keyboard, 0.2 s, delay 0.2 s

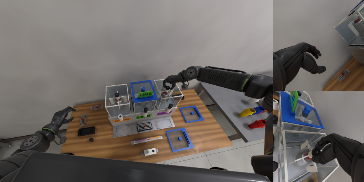R 223 501 426, 1 100 -1, -79 1 61, 29, tips 12 19 105, 20 60 105, 6 60 105, -9 33 54, -18 33 49. L -391 535 238, 4 83 56, -8 56 -82, 34, tips 13 -16 105, 20 -62 105, 5 -63 105, -8 -34 55, -18 -33 50. Base. Head 5 52. Camera 851, 0 79 62, 100 0 0

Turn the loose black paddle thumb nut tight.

R> a1 w1 q5 j1 x19 thumb 1 14 -5 index -1 -5 -2 middle -1 -4 -2 ring 0 1 -2 little 0 0 -1
